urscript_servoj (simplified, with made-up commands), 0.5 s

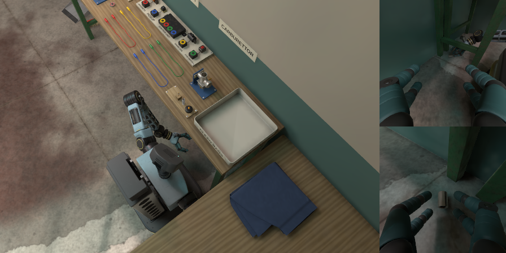R joints -3 12 7 74 69 -52 7, 485 -227 49, 56 56 -60, 71 -71 0, 38, tips 19 -27 131, 19 27 131, -19 27 131, -19 -27 131. L joints -36 113 -26 141 -95 -34 -119, 318 166 287, 54 -74 -41, -81 -59 0, 79, tips 19 48 131, 19 -48 131, -19 -48 131, -19 48 131. Torso joints 78. Base. Camera -52 -372 2074, 24 33 -91, 81 -59 0
right: servoj([-0.0538, 0.2080, 0.1202, 1.2945, 1.1999, -0.9128, 0.1188])
right: rq_move(169)
right: set_thumb([0.019, -0.027, 0.131])
right: set_index([0.019, 0.027, 0.131])
right: set_middle([-0.019, 0.027, 0.131])
right: set_ring([-0.019, -0.027, 0.131])
left: servoj([-0.6298, 1.9756, -0.4605, 2.4687, -1.6553, -0.5862, -2.0709])
left: rq_move(74)
left: set_thumb([0.019, 0.048, 0.131])
left: set_index([0.019, -0.048, 0.131])
left: set_middle([-0.019, -0.048, 0.131])
left: set_ring([-0.019, 0.048, 0.131])
set_torso([0.078])
set_base([0.000, 0.000, 0.0000])

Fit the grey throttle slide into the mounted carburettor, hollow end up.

right: servoj([0.0226, 0.1762, 0.0960, 1.1713, 1.1981, -0.8730, 0.0669])
right: rq_move(168)
left: rq_move(73)
left: set_middle([-0.019, -0.049, 0.131])
left: set_ring([-0.019, 0.049, 0.131])
